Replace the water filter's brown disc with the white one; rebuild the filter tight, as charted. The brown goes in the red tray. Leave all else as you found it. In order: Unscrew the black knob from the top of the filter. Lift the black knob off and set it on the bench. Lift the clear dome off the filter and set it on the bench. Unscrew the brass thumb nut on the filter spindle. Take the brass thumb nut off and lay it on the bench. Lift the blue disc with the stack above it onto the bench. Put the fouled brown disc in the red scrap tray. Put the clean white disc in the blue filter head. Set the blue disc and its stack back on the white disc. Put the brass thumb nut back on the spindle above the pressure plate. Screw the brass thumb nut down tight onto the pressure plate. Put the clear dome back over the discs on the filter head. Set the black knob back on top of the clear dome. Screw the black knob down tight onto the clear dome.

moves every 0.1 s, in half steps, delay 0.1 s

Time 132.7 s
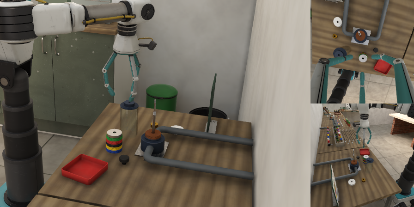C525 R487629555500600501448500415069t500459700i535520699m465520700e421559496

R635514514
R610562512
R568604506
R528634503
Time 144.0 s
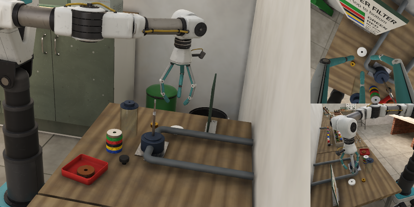C525 R529657592499600501480500402060t500464699i532518699m468519700e454575545

R506598508
R501560504
hold
hold
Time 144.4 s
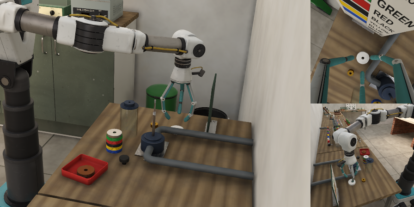C525 R530670593500600501480501402060t500464699i532518699m468519700e454582548

hold
R497498501
hold
hold
R499516502t500496500i503502500m497501500
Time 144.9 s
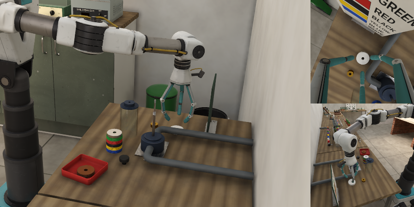C525 R530671593500600501480501402060t500464699i532518699m468519700e454582548

R500534500t500495500i504502500
R500554500
R500558500m498501500
R497552501m499501500
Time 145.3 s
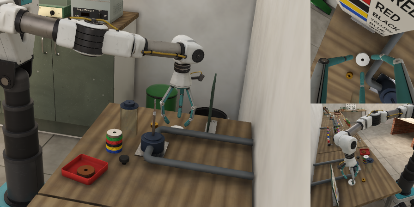C525 R531677593500600501480501402068t500459699i535520699m466520699e454587550

R497538501498500499500
hold
R499508502
hold
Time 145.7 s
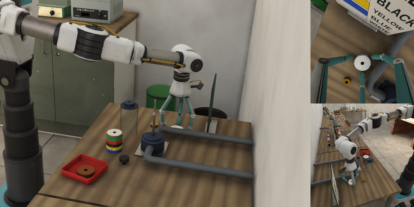C525 R531683593500600500480500402068t500459699i535520699m465520699e454589551

hold
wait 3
Rt500504500i496498500m504497500
hold
Rt500504500i496498500m504497500
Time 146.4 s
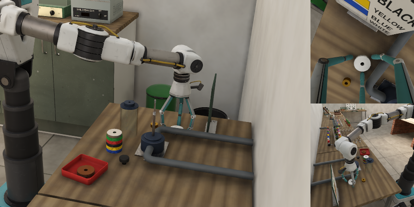C525 R531683593500600500480500402062t500462699i533519699m468518699e454589552

Rt500504500i496498500m504498500
Rt500504500i496498500m505498500
Rt500504500i496498500m505498500
Rt500504500i496497500m504498500
